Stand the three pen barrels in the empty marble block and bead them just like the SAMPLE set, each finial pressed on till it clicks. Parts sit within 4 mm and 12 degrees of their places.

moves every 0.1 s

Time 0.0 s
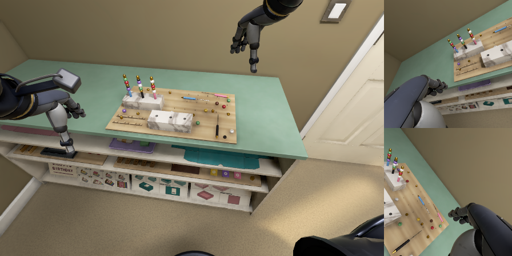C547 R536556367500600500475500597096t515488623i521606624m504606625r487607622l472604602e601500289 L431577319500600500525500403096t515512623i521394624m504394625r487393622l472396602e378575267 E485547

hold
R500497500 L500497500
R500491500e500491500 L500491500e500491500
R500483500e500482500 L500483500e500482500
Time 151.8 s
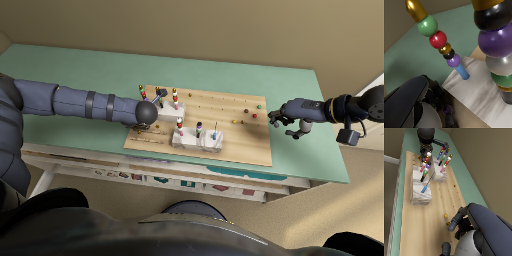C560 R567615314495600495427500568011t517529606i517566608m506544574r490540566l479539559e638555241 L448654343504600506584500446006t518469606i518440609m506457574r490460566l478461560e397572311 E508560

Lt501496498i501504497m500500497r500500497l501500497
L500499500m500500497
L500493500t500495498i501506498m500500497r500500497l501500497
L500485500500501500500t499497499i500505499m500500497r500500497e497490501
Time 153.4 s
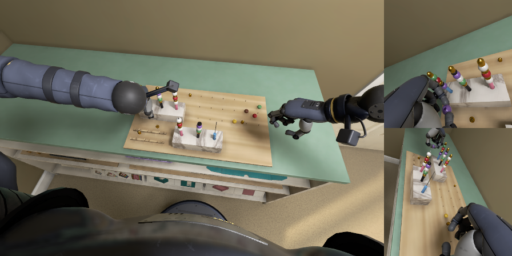C560 R567615314495600495427500568011t517529606i517566608m506544574r490540566l479539559e638555241 L465622338506600502531500405005t518468606i518440608m507456566r491459560l479459554e391554310 E508560

L524481494500519500500e504486503
L525483493500519499500e506488504
L525486493500518499500
L524490493499518500500
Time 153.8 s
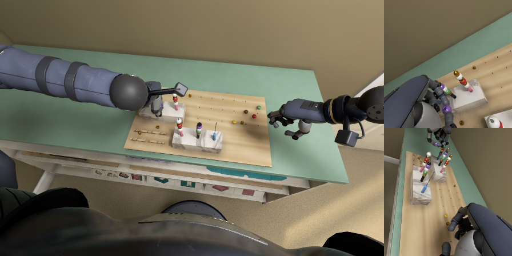C560 R567616314495600495427500568011t517529606i517566608m506544574r490540566l479539559e638555241 L475615335507600501504501400005t518468606i518440608m507456566r491459560l479459554e394550312 E508560

L525492493499518500500
L526493494500518499500
L526496493500519499500
L526498493500518500500
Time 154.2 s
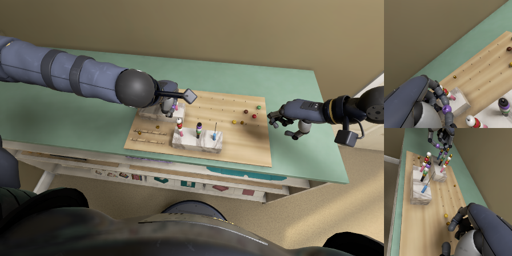C560 R567616314495600495427500568011t517529606i517566608m506544574r490540566l479539559e638555241 L486613332506600498476500403005t518468606i518440608m507456566r491459560l479459554e397549315 E508560

L528499492500518500500e516496510
L530500492500518499500e516496510
L530500492500518499500e517496510
L530499492500518500500
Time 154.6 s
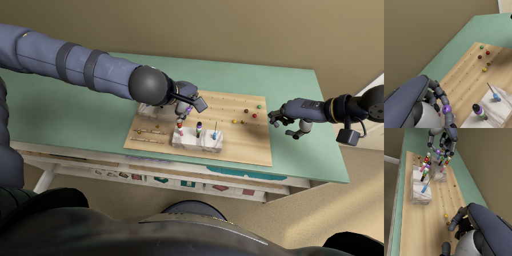C560 R567615314495600495427500568011t517529606i517566608m506544574r490540566l479539559e638555241 L499612329506600497451500413005t518468606i518440608m507456566r491459560l479459554e405546319 E508560

L530500491500519500500r499499499
L530501491500518499500
L528500492500517499500
L526500493500516500500
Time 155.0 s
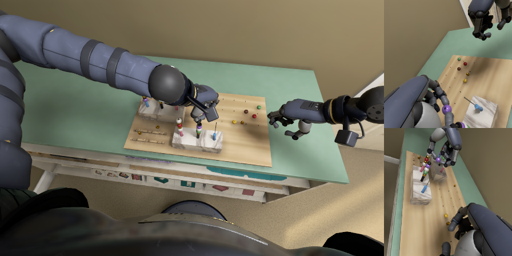C560 R567616314495600495427500568011t517529606i517566608m506544574r490540566l479539559e638555241 L512613325505600495429500430005t518468606i518440608m507456566r490459559l479459553e414547324 E508560

L520499495500512500500
L513499497500508499500
L506499498500504499500
hold
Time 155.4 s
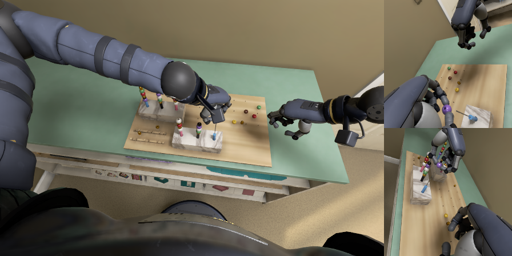C560 R567616314495600495427500568011t517529606i517566608m506544574r490540566l479539559e638555241 L518612323504600495420500440005t518468606i518440608m507456566r490459559l479459553e418546325 E508560

hold
hold
L502504497e503499501
L503507495
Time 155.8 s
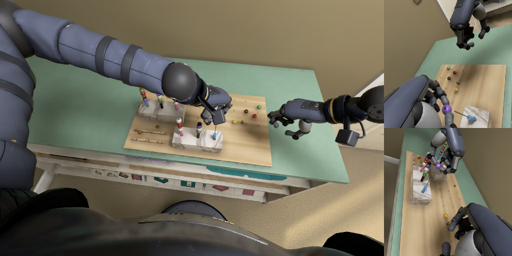C560 R567615314495600495427500568011t517529606i517566608m506544574r490540566l479539559e638555241 L519613323504600495420500440005t518468606i518440608m507456566r490459559l479459553e419545326 E508560

L503508495
L501508497
L500507499
L500505500
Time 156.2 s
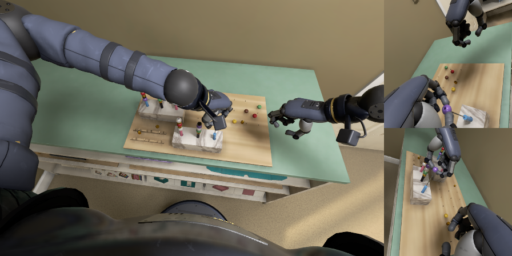C560 R567615314495600495427500568011t517529606i517566608m506544574r490540566l479539559e638555241 L519616322504600495420500440005t518468606i518440608m507456566r490459559l479459553e421547326 E508560

L500508499
L501513499
L501518499
L501521498
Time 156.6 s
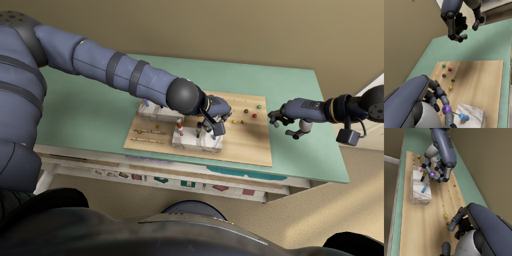C560 R567615314495600495427500568011t517529606i517566608m506544574r490540566l479539559e638555241 L520622321504600494420500440005t518468606i518440608m507456566r490459559l479459553e421552327 E508560

L501523498
L501523498
L501520498e505513500
L501516498
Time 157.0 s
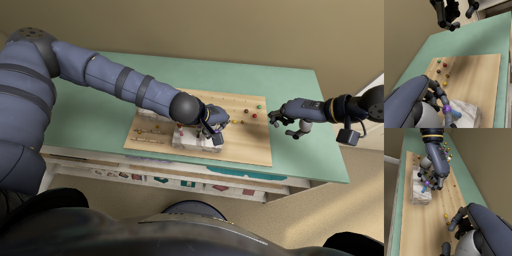C560 R567615314495600495427500568011t517529606i517566608m506544574r490540566l479539559e638555241 L520631320504600495420500440005t518468606i518440608m507456566r490459559l479459553e423559327 E508560

L500509499
L500503500
hold
hold
Lt500499500i500503499
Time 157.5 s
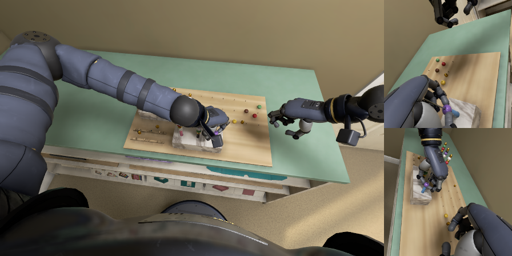C560 R567615314495600495427500568011t517529606i517566608m506544574r490540566l479539559e638555241 L520633320504600495420500440005t518468606i518440608m507456566r490459559l479459553e423560327 E508560

Lt500499500i500501500
Lt500501500i500499500
Lt500503501i500498500
Lt500504500i500497499
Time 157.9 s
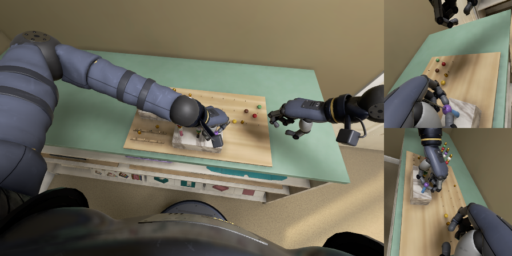C560 R567615314495600495427500568011t517529606i517566608m506544574r490540566l479539559e638555241 L520633320504600495420500440007t518469607i518438609m507456566r490459559l479459553e423560327 E508560

Lt500504499i500496499
Lt500502499i500495499m500501503r500500502l500500502
Li499497500m500501505l500502503
Lt499500500m500500506
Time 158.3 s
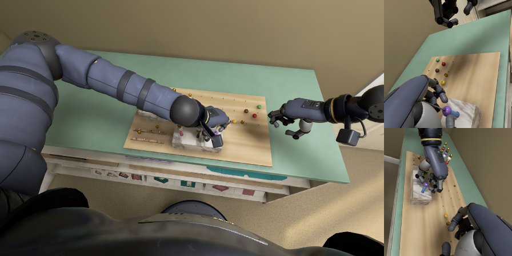C560 R567615314495600495427500568011t517529606i517566608m506544574r490540566l479539559e638555241 L520633320504600495420500440012t518473606i518434607m507456568r490459560l478459555e423560327 E508560

Lr500500502l501501503
Lm500500503
L499497501r500500502
L497494503r500500502l500500502
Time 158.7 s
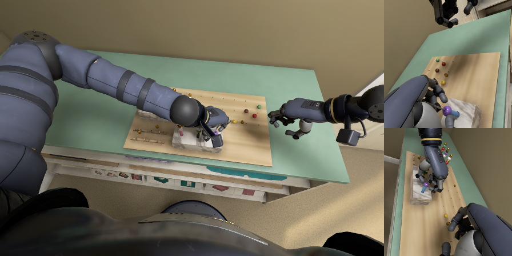C560 R567615314495600495427500568011t517529606i517566608m506544574r490540566l479539559e638555241 L520632321504600495420500440013t517473606i517433608m507457574r490459563l479461558e423560327 E508560

L496491505r500500502
L495488506r500500502
L497481505499502500500
L498474503498505500500r500501501
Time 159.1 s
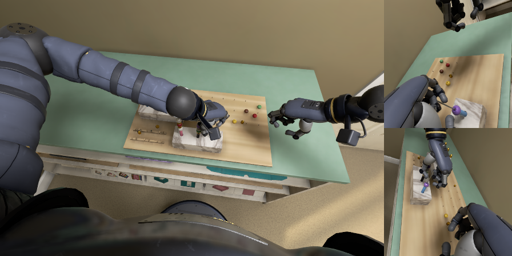C560 R567615314495600495427500568011t517529606i517566608m506544574r490540566l479539559e638555241 L519627323504600494420500440013t517473606i517433608m507457574r490459565l478461560e420555326 E508560

L496464505498507500500e490464497
L491457509498508500500
R500500499 L482462518497509500500
L474472526496511499500
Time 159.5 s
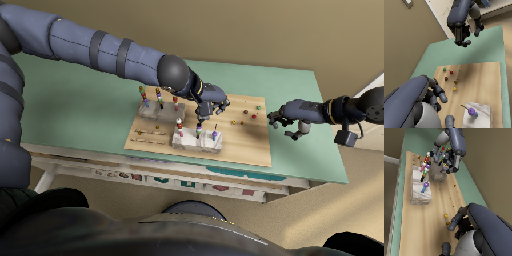C560 R567616314495600495427500568011t517529606i517566608m506544574r490540566l479539559e638555241 L514612327503599490413498451013t517473606i517433608m507457574r490460566l479461560e414541323 E508560

L469483533496513498500
L467492536496514499500e474510487
L465498537496513499500e479520490
L464499537496512499500
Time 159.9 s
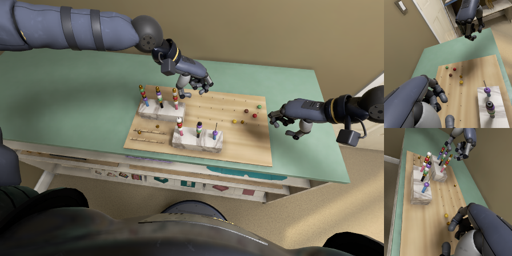C560 R568615314495600495427500568011t517529606i517566608m506544574r490540566l479539559e639555240 L500606342503599484405497468013t517473606i517433608m507457574r490460566l479461560e402541317 E508560

L463499538497511500500
L463501538497512500500
L464505538497513499500
L467512536496514499500
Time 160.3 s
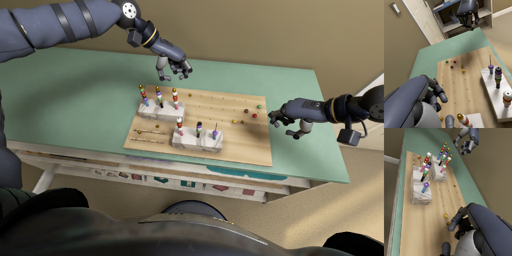C560 R568615314495600495427500568011t517529606i517566608m506544574r490540566l479539559e639555241 L486606356501598479402497482013t517473606i517433608m507457574r490460566l479461560e400550317 E508560

L473522529496513500500e518515511
L480531521497511500500
L488538512498510500500
L495542506498509500500
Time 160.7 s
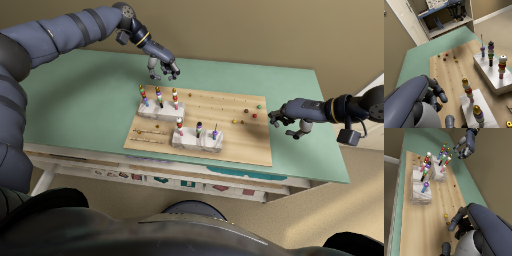C560 R567615314495600495427500568011t517529606i517566608m506544574r490540566l479539559e638555240 L475619368498596473400499502013t517473606i517433608m507457574r490460566l479461560e408558321 E508560

L499543502499508500500
L500544501499508500500e523521507
L500543500498508500500
L500540500498508500500
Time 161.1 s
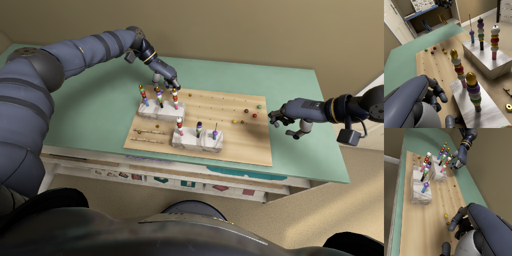C560 R567615314495600495427500568011t517529606i517566608m506544574r490540566l479539559e638555241 L475637368495596471401499515013t517473606i517433608m507457574r490460566l479461560e418568324 E508560

L500533500499507500500
L500522500499504500500
L500511500500502500500
hold
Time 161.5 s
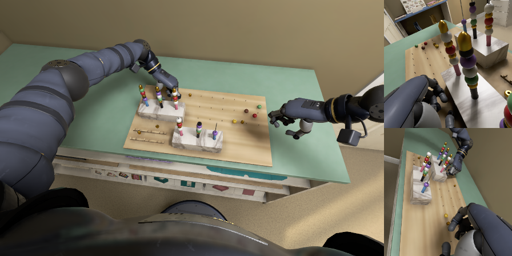C560 R567615314495600495427500568011t517529606i517566608m506544574r490540566l479539559e638555240 L475648368493595470402500522013t517473606i517433608m507457574r490460566l479461560e427575324 E508560

hold
hold
L500504500
L500509499
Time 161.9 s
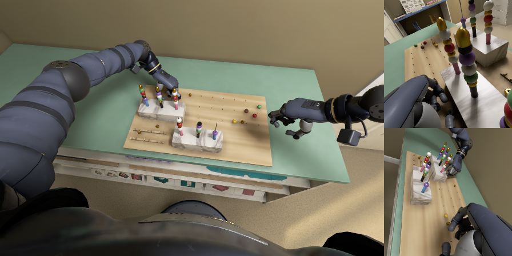C560 R567615314495600495427500568011t517529606i517566608m506544574r490540566l479539559e638555241 L475649368493595470402500522013t517473606i517433608m507457574r490460566l479461560e427576324 E508560

L501511499
L500510500t501496501i501504500
L500509500i501505500
L500508499t500496500i500505500
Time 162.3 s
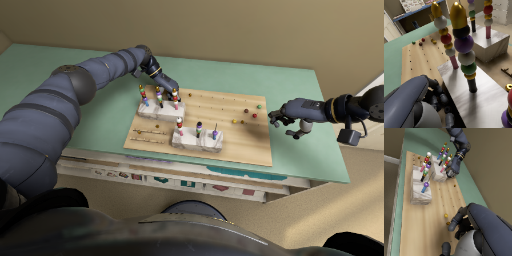C560 R567615314495600495427500568011t517529606i517566608m506544574r490540566l479539559e638555241 L475653368493595470402500522007t518469607i518437608m507457574r490460566l479461560e429578324 E508560

Li500505500
L500501500t500498500i501505500
Lt500498500i501505500
Lt500497500i501505500
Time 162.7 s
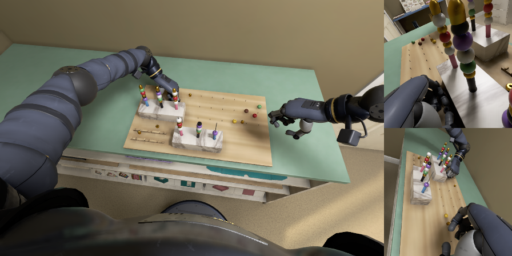C560 R567615314495600495427500568011t517529606i517566608m506544574r490540566l479539559e638555241 L475654368493595470402500522003t518467607i519442608m507457574r490460566l479461560e430579324 E508560

Lt500500499i500501499
Lt500498498i500503497m500500498r500500498l500499498
L499500500t501495497i501505496m500500497r500500497l501500497
L499493500m500500497r500500497l501499497
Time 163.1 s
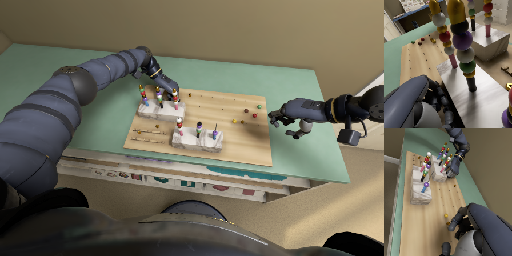C560 R567615314495600495427500568011t517529606i517566608m506544574r490540566l479539559e638555240 L475654368493595470402500522001t518466606i519443607m507457572r490460563l479461557e430579324 E508560

L500486500t500497499i501504499m500500497r500500497l501499497
L500480500500498500500t499499500i500503500m500500497r500500497e487486502
L500476500499495500500i500503499m500500497r500500497l500500498e483483501
L500466501499492500500m500500497r500499498l500500498
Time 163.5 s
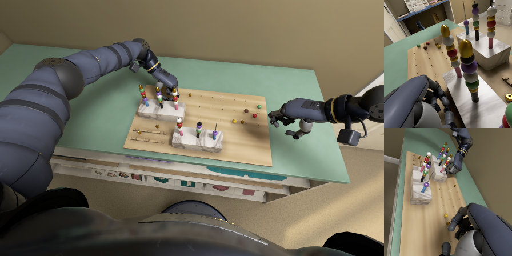C560 R567615314495600495427500568011t517529606i517566608m506544574r490540566l479539559e638555241 L475644368494595469401500517001t518466606i519443608m507456568r490460560l479460554e424574324 E508560

L499456500500489500500
L500450499500487500500
L502449496500486500500e468472491
L509451490500485500500e471471491
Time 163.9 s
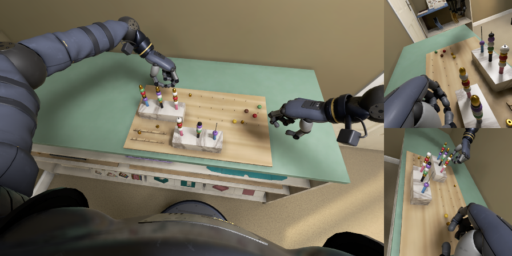C560 R568615314495600495427500568011t517529606i517566608m506544574r490540566l479539559e639555241 L476623367500595469400499497002t518466606i518443608m507457566r490459559l479460553e410563322 E508560

Re500497501 L516455484500485499500e474473490
L523463476500487499500t500498498m500499500
L528470471499488500500t500497498i501504498m500499499r500499499
L532479466499488500500i501505497m500499498r500499498l500499499
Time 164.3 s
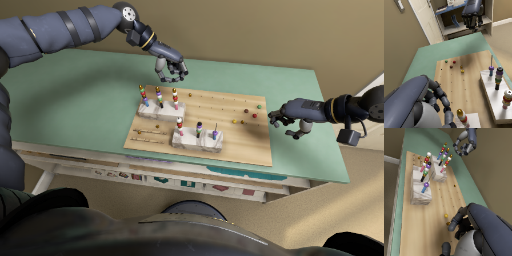C560 R568615314495600495427500568011t517529606i517566608m506544574r490540566l479539559e639554241 L487608356506595470402499478002t518466606i519443608m507456566r490458559l479460553e401552317 E508560

L534486465500487500500t500496498e493482495
L535496463500486500500i501506497m500500498r500499498l500499498e498482498
L536502463500485499500t500495498e506479502
L536506463500485499500e514477506
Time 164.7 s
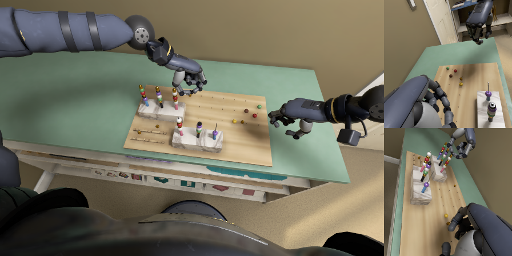C560 R568615314495600495427500568011t517529606i517566608m506544574r490540566l479539559e638554241 L500606342512595472408500460002t518466606i519443608m507455564r490457557l478458551e401544317 E508560

L535508464499486500500
L533508465499487500500t501496498m500499499
L530507468500488499500i501505497
L523505476500491499500t500498499i500503498
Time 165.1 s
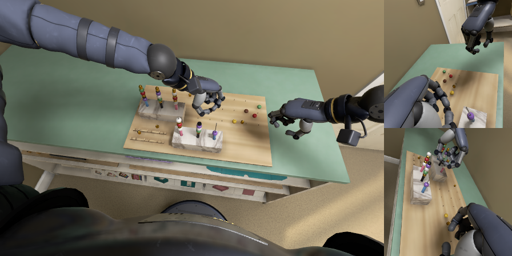C560 R567615314495600495427500568011t517529606i517566608m506544574r490540566l479539559e638554241 L516610326517595475418500443002t518466606i519443608m507455563r490457556l478458551e411535321 E508560

L515503484500494500500t500499499m500501502r500500501l500500501
L507501493500497500500m500501503r500501502l501501502
hold
hold
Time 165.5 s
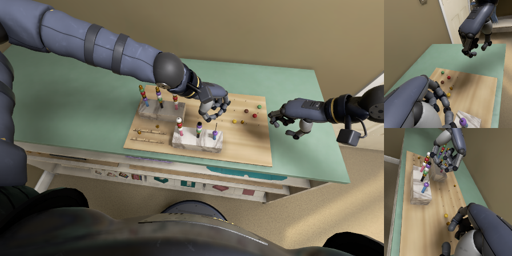C560 R567615314495600495427500568011t517529606i517566608m506544574r490540566l479539559e638554241 L519611323518595475420500440002t518466606i518443608m507456565r490458558l479459553e415537323 E508560

L502505496
L503509492
L503510493
L502509496m500500501r500500501l500500501
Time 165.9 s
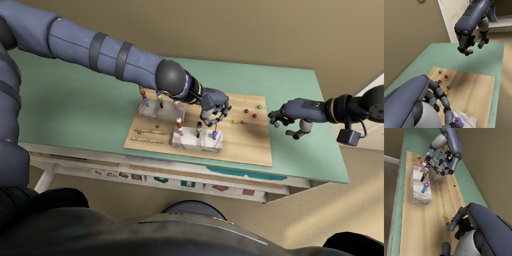C560 R567615314495600495427500568011t517529606i517566608m506544574r490540566l479539559e638554241 L520614321518595475420500440002t518466606i518443608m507456565r490458558l479459553e416541324 E508560

L501508498
L500507499
L500509500
L500513500
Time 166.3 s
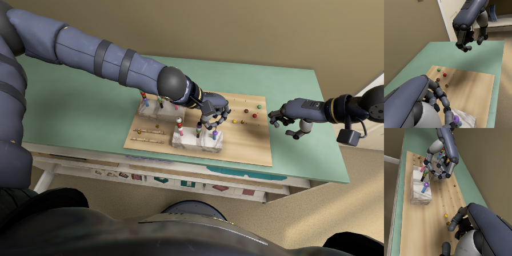C560 R567615314495600495427500568011t517529606i517566608m506544574r490540566l479539559e638554241 L520618320518595475420500440002t518466606i518443608m507456566r490458559l479459554e416544324 E508560

L501519499
L502523499
L502522500
L501518500e504514501
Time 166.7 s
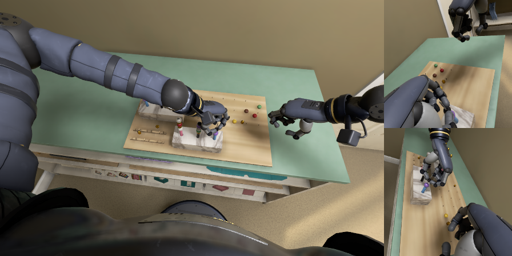C560 R567615314495600495427500568011t517529606i517566608m506544574r490540566l479539559e638554241 L521627320518595475420500440002t518466606i518443608m507456566r490458559l479459554e417552325 E508560

L500510499e503505501
L500503499e500502500
Le501500500
hold
